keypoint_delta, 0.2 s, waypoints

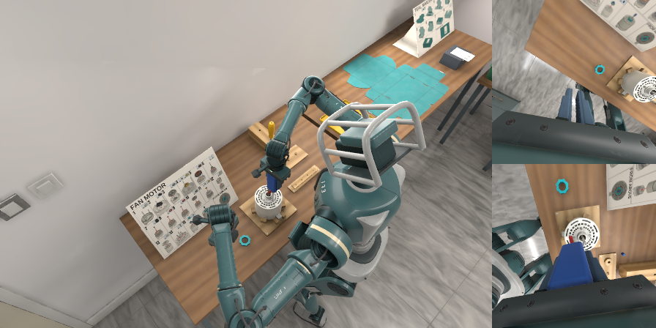R 66 1098 684, 0 100 1, -72 -1 70, 42. L -109 1068 429, 0 100 0, 47 0 88, 9. Base. Camera 2147, -3 82 58, 100 4 0

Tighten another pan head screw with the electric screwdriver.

R500496500494500508506500492 L500500500502499504497499496 B500500500
